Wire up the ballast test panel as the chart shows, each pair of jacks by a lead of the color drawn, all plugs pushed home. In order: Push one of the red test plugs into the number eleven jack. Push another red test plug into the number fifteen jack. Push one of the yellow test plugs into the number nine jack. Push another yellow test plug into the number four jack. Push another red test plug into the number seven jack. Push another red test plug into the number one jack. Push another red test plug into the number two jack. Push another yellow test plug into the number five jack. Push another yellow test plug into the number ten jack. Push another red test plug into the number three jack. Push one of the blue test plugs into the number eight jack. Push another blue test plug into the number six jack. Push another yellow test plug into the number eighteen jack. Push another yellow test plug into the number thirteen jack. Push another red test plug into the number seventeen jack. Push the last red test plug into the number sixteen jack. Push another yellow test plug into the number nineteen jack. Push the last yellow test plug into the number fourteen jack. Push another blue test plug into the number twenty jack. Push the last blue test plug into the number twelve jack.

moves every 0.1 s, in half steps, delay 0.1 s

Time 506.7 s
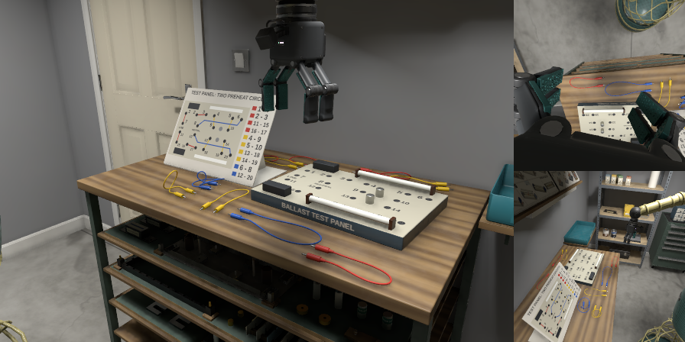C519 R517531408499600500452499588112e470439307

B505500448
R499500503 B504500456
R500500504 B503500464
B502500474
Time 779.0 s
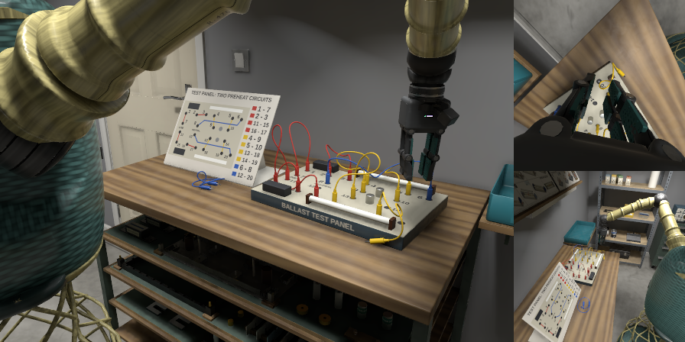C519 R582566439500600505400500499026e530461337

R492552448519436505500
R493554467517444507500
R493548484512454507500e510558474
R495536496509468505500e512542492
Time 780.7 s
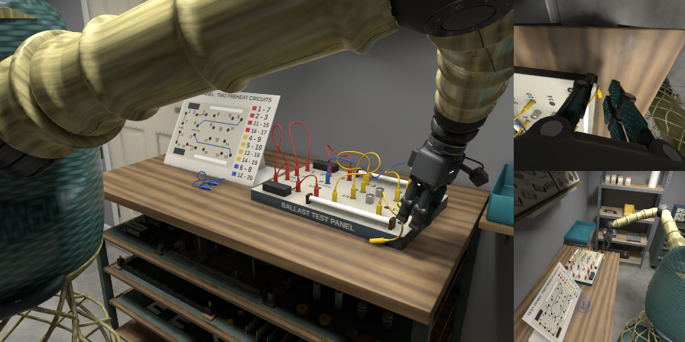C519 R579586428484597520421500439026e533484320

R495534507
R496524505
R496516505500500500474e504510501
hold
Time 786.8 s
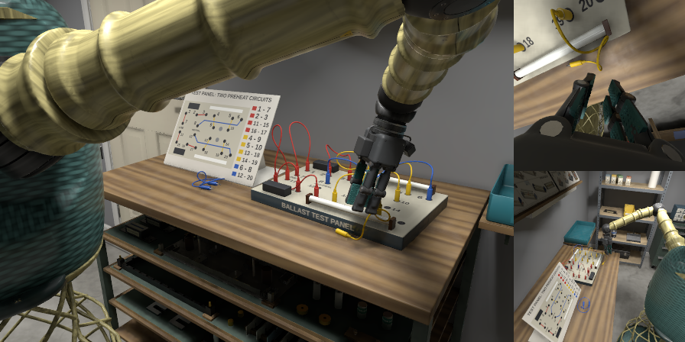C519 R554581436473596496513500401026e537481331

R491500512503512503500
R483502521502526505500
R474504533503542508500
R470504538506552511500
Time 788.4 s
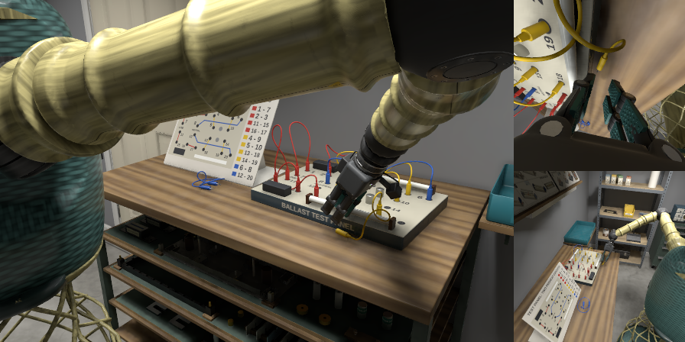C519 R544591449472584545428513432026e534492318

hold
R499498502
hold
R499498504
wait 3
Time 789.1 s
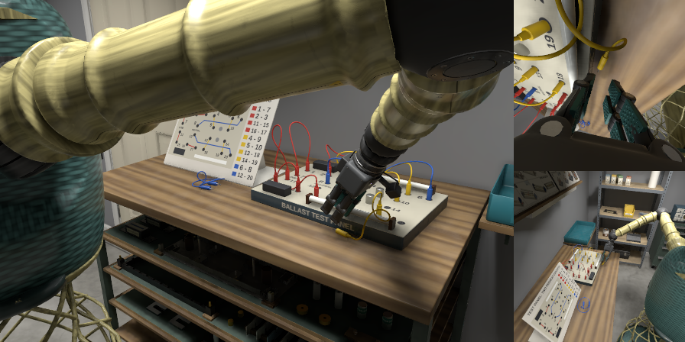C519 R544591450472584545428513431026e534491318

R501506503
R503516503500502500500
R505526504
R506530502
R504528500
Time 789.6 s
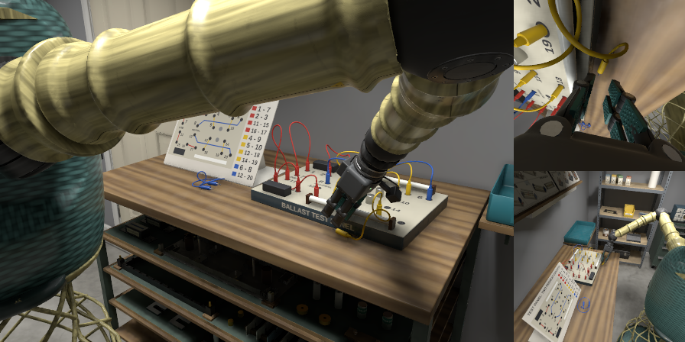C519 R545594450472584546428513432026e535492319

R503526499
R502520501
R502516501
R502514501
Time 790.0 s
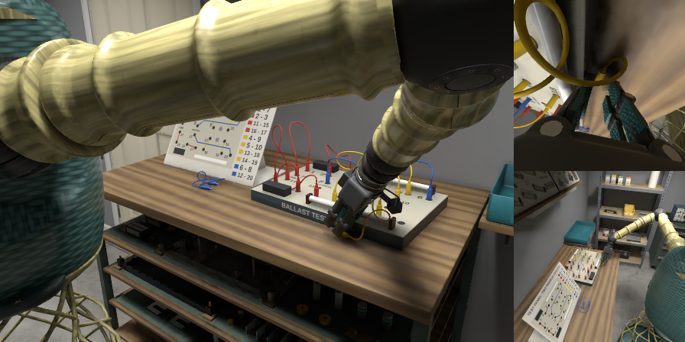C519 R546599450472584546428513432026e536494321

R501514503497500501500
R501508503
hold
hold
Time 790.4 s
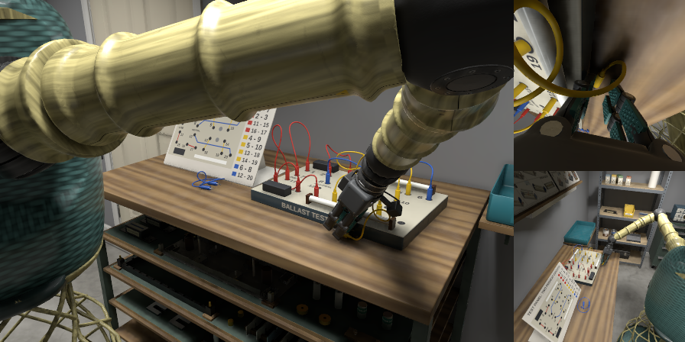C519 R546601450472585545428512432025e537494322

hold
hold
R502502501496504505493
R504502500494506510500
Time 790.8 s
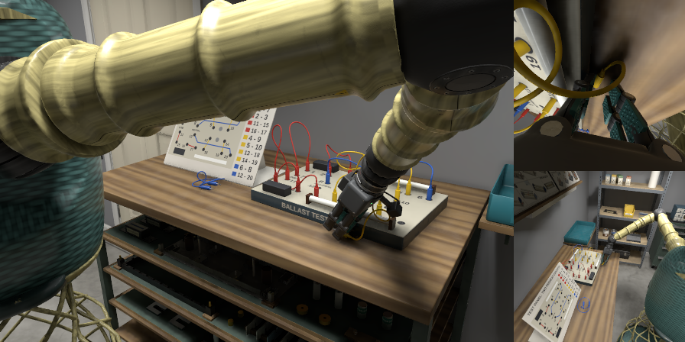C519 R546601450472585545428512432026e537494322

R504502500492506514500
R503500499492504514500
R501500498495502509500
R500500500499502504500
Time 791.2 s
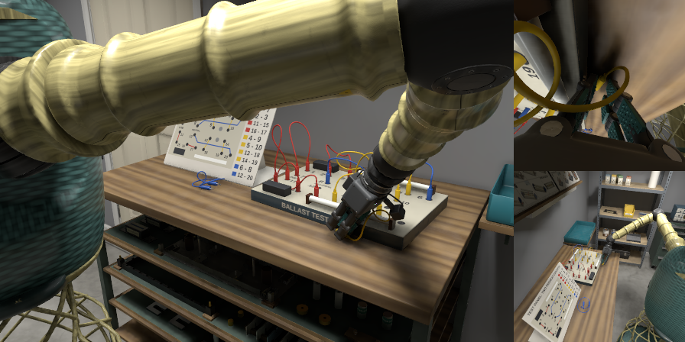C519 R547602450466584542424502435019e538495324

hold
hold
R499498502500498500482
hold
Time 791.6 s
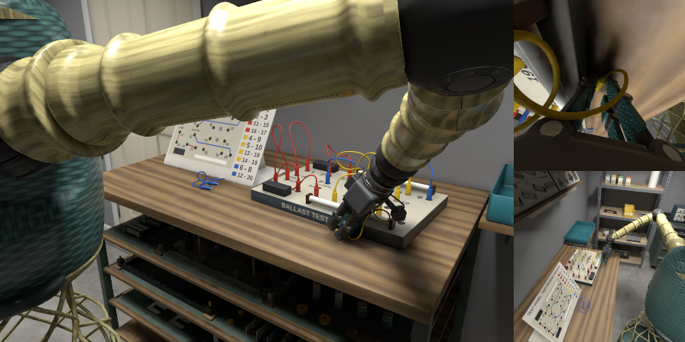C519 R547602449465584542424500436019e538495325

R497500501500500500500
hold
hold
R499500502
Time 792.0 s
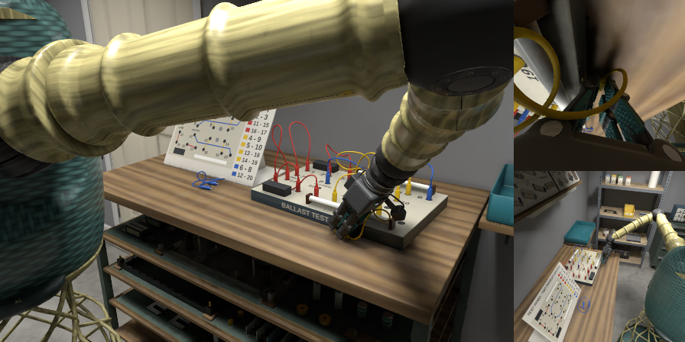C519 R547602450465584542424500435011e538495325

hold
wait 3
R500500500
R500502500
hold
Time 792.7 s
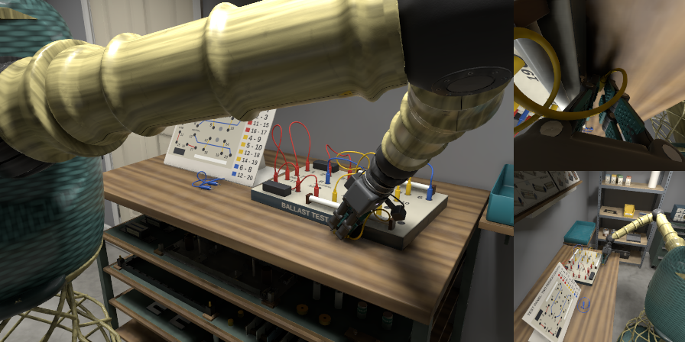C519 R547602450464584542424500435011e538495325

hold
R498486499e497498492
R498466499498504499500e492488488
R499442502493520495500e483456489
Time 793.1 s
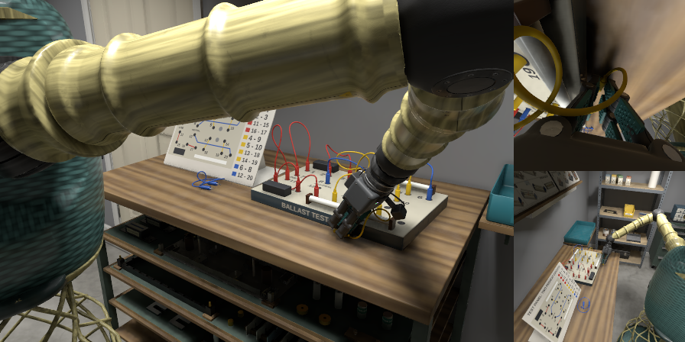C519 R547601449464584542424500435011e538495324

R500428506488536491500e475428492
R499430508482548491500
R502442507479556492500
R504446506478562491500
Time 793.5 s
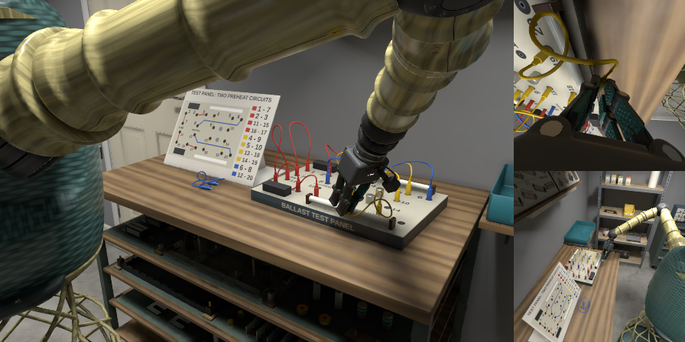C519 R547586450482589541408499460011e533481323

R506442507474564494500e457352582
R506440507471568497500e450356601
R510440508471570502500e444366611
R515442510473572504500e446388612
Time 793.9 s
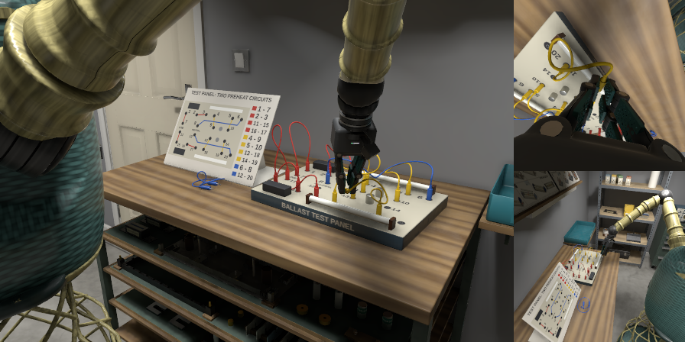C519 R549574451502596528400499509011e524451339

R525442514471572508500
R534450517473572513500
R541456527476570517500
R547462529478570517500e501490586
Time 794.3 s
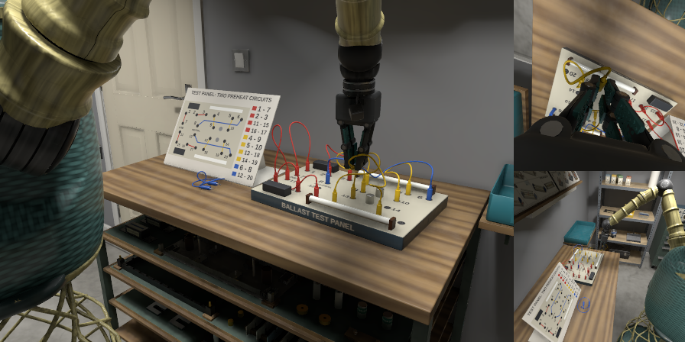C519 R555562454504600506420499560011e514432361

R549468530481572521500
R549476528486572525500
R552482527488570525500
R554486527492570525500e532538545
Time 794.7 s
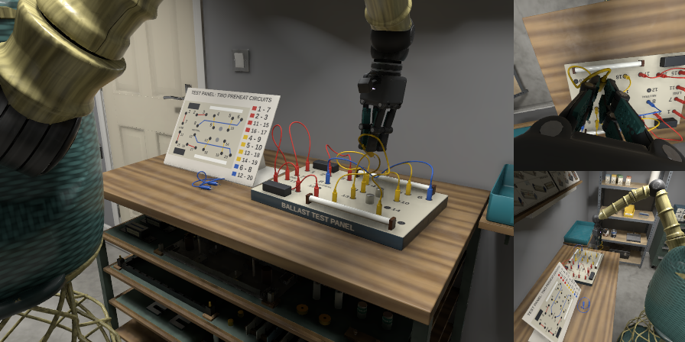C519 R564556460489599495456499590011e516432378

R551492528496570526500e536544529
R550498526501570526500e538546517
R548508525505570526500e537548504
R540522520507572526500e537548487
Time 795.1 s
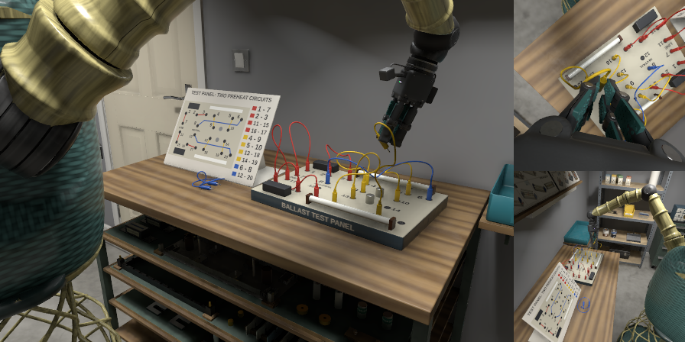C519 R577554466467594505515500599011e523441386

R529542513511572526500
R517556507515572523500
R503566497518572520500
R493572491519568516500
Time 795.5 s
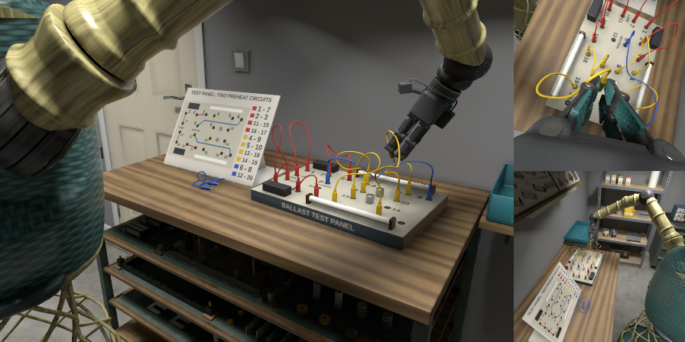C519 R583564469460585533564501577011e531451381

R489580489519558512500
R490582492514542508500
R493576495509522504500e525550464
R496560499e519540484
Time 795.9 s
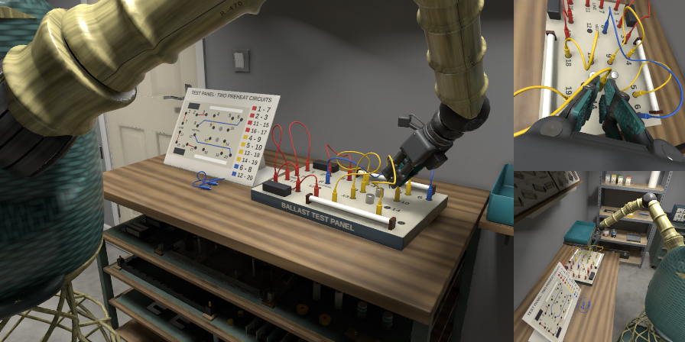C519 R582580467469577556588501548011e535459367

R496540499e514528497
R498520499
hold
R497500501
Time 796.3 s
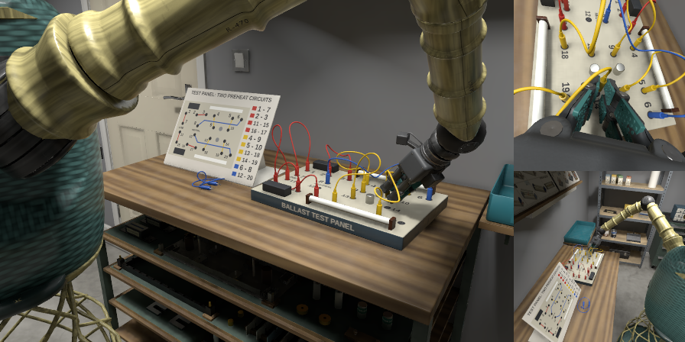C519 R581588467470576557588500547011e538465365

R497500503
hold
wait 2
R499502502
R499506502504500501500
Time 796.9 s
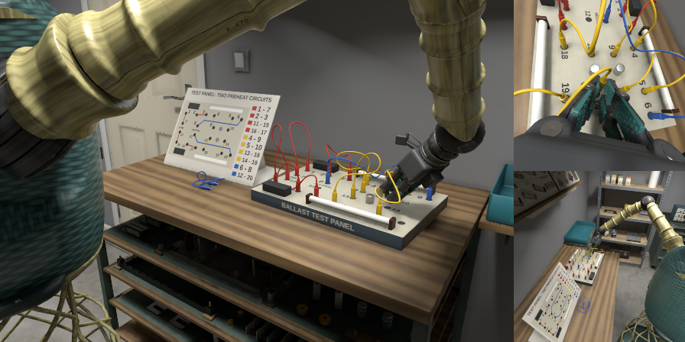C519 R581588467470576557588500547011e538465366

R499510504507500505500
R499510502507500505500
R500510500
R500510500
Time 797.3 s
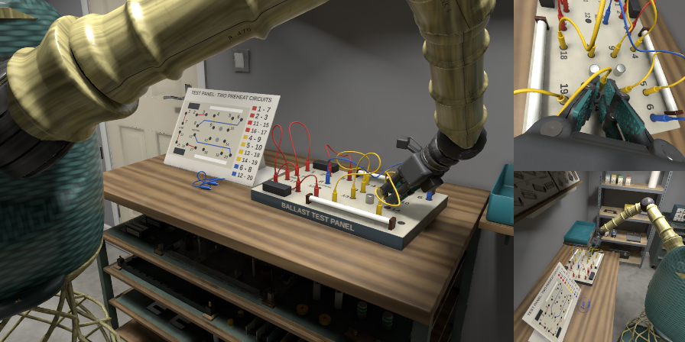C519 R581590468468574560588500547011e540469364

R497508501
R498506499
R499510497
hold
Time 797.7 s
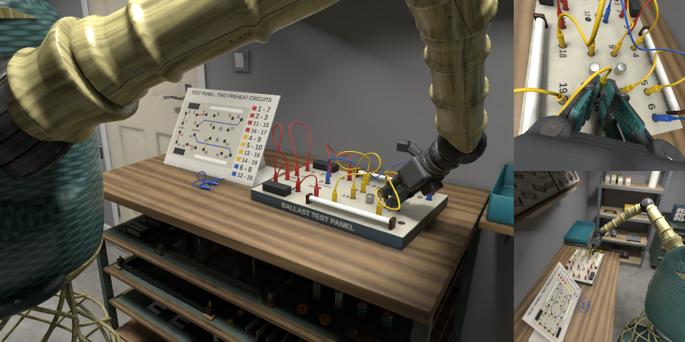C519 R581591468468573560588500547011e541471363

R500500500500500500500
hold
hold
R499500502
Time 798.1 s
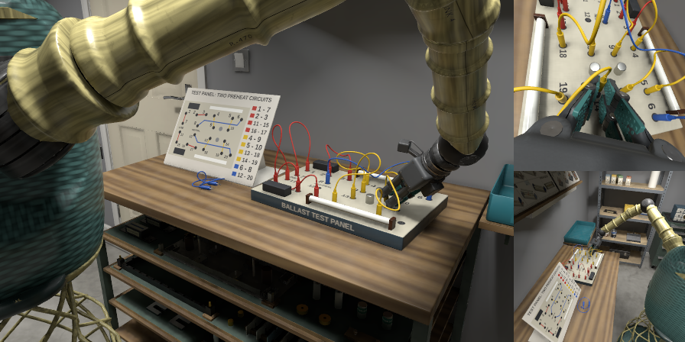C519 R581591468468572561588500547011e541471362

hold
hold
R499496502
R499492502498500499500
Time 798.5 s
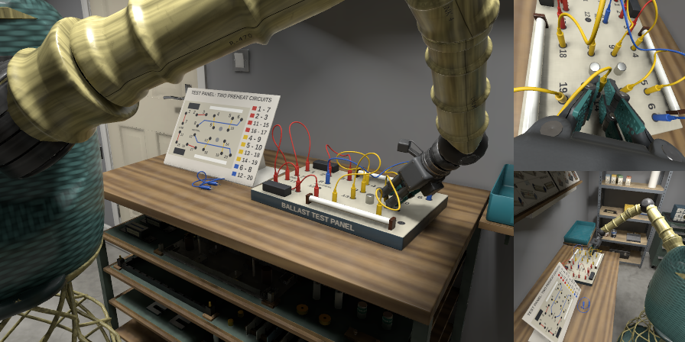C519 R581591468468573561588500547011e541471363

hold
hold
hold
hold
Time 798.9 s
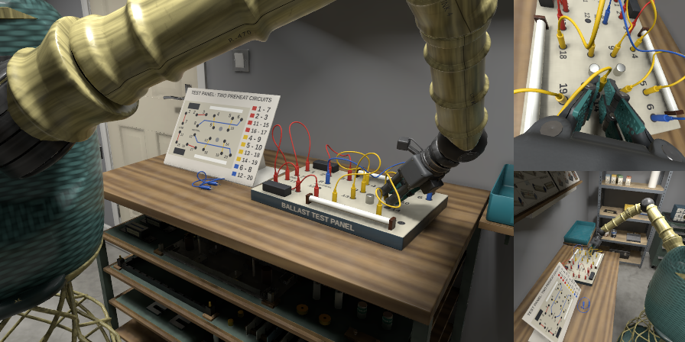C519 R581590468468573560588500547011e540470363

R498498499
R496498500
R496500500
R496506500
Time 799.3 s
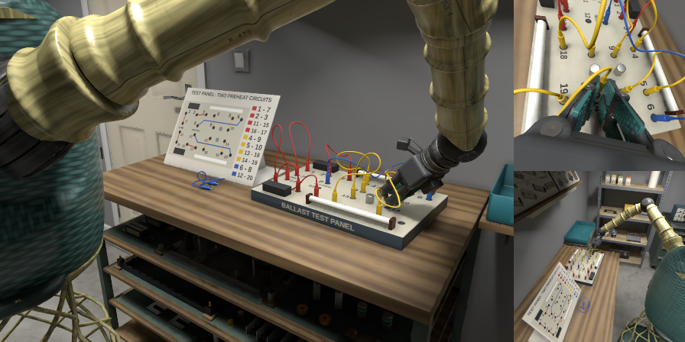C519 R581590468468573560588500547011e540470363

R498508499
R500508500
R500508500
R499510502
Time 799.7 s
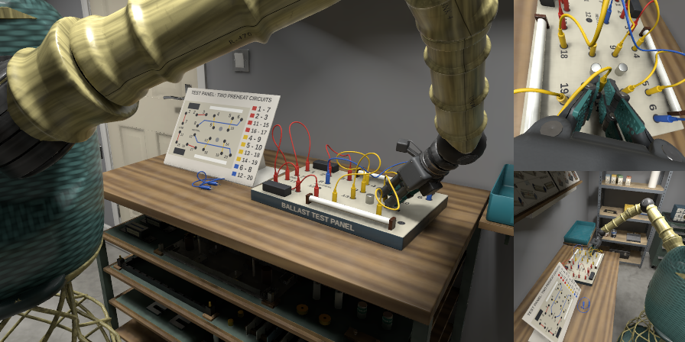C519 R581591468468573560588500547011e541470363

hold
R500510500
R501508498491500496500
R502506494478500489500
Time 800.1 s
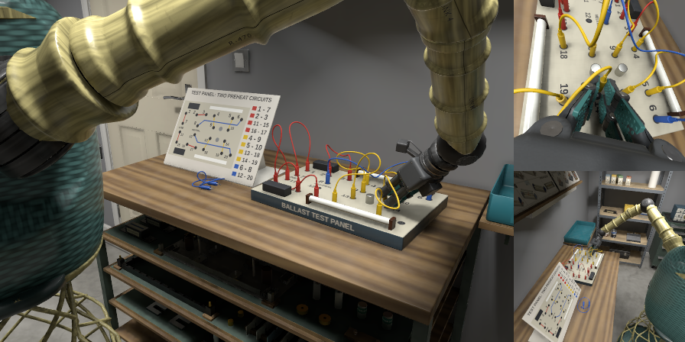C519 R581592468468573561588500547011e541471363

R499502502504500501500
hold
hold
hold
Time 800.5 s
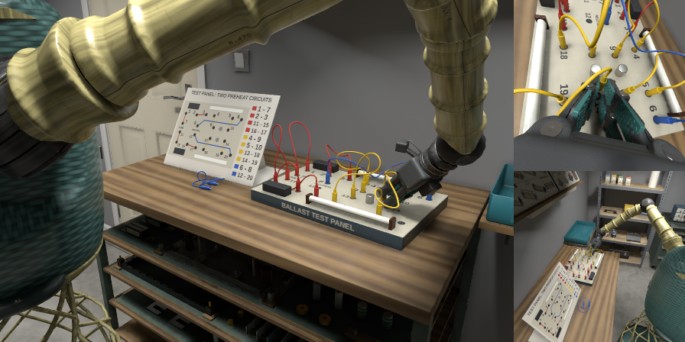C519 R580592468468572561588500547011e541471363

hold
hold
hold
R500476500
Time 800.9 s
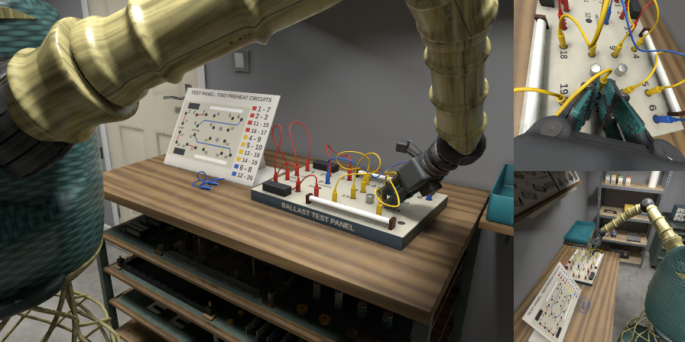C519 R580591468468573561588500547011e541471363

R504456495
R500464500
R494486504
hold
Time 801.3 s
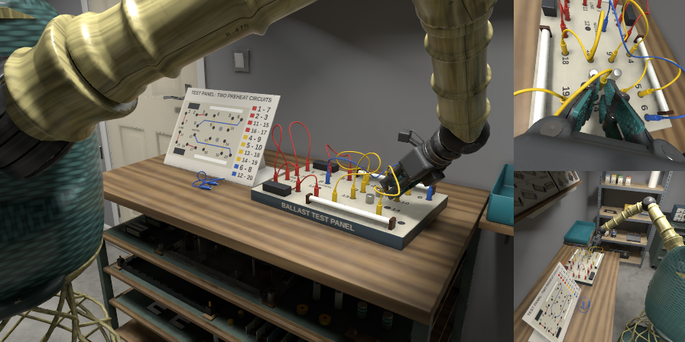C519 R581585468468572561588500547011e539467362

hold
R501500498
hold
hold
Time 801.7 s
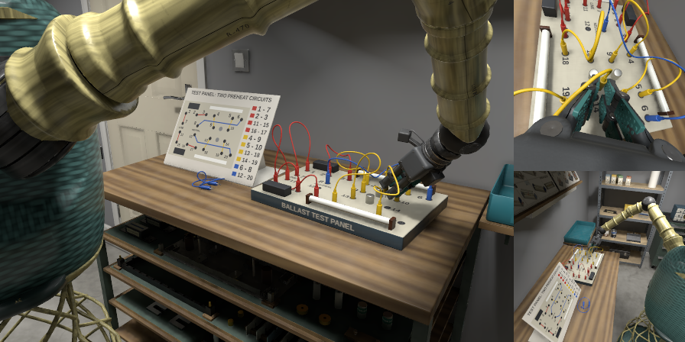C519 R581586468468572561588500547011e539467362

hold
hold
R500500500
R500504500
